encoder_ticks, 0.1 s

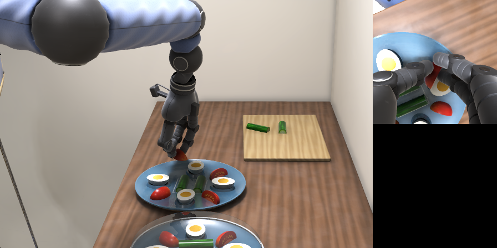R joints 93 62 -102 120 -70 8 105, 604 -289 927, -8 27 -96, 72 68 13, 2, tips 0 -14 177, 15 6 176, -15 15 179. Torso joints 732. Base. Camera 367 -1654 1529, 18 91 -36, 98 -21 -3
3107,2749,883,3417,1248,2143,3237,2,0,-14,177,15,6,176,-15,15,179,732,0,0,2048

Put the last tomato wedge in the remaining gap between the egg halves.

3089,2759,880,3405,1250,2181,3197,0,0,-10,175,15,6,176,-15,10,177,732,0,0,2048
